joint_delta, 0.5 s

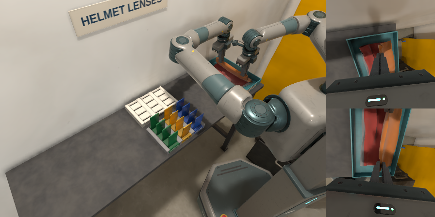R joints 102 16 -96 113 -86 98 -108, 513 -50 83, 11 -24 -97, 39 -88 26, 8. L joints 97 23 -93 90 -84 75 -89, 670 21 81, 10 -23 -97, 39 -88 25, 2. Torso joints 592. Base. Camera -250 661 829, 63 -18 -76, -26 -97 1

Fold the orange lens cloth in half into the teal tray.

R499481490497494507514496 L492518502519493484501499 B500500500
